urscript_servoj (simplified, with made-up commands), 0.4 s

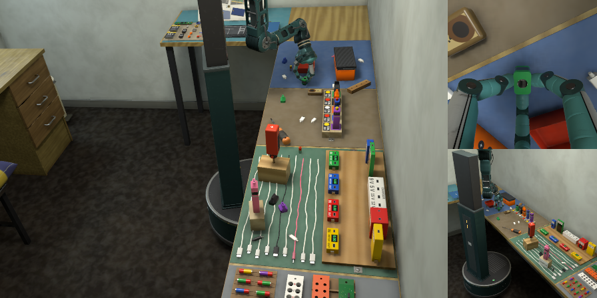R joints -40 -8 97 -38 -102 -74, 296 96 31, 0 0 -100, -34 94 0, 20, tips 0 -19 152, 17 10 152, -13 8 150. Torso joints 811. Base. Camera -112 -1834 1148, -1 79 -61, 99 -7 -10
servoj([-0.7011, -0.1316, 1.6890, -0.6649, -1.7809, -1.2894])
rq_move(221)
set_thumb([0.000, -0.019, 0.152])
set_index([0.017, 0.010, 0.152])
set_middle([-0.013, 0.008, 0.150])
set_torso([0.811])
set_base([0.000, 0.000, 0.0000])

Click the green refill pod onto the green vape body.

servoj([-0.6003, -0.1626, 1.8643, -0.7018, -1.7928, -1.5079])
rq_move(247)
set_thumb([0.000, -0.011, 0.148])
set_index([0.004, 0.002, 0.145])
set_middle([-0.007, 0.005, 0.147])
set_base([0.000, 0.000, -0.0006])
